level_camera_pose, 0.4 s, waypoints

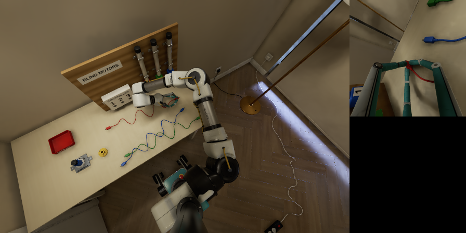R 9 885 478, 73 58 37, -51 82 -26, 9, tips 0 -8 198, 11 4 199, -12 4 199. Camera 915, 0 93 36, 100 0 0
R502721370573558537449582474009t500500500i500500500m500500500

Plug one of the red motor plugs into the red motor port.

R491707368545556570468583454000t500507498i484494494m516494494
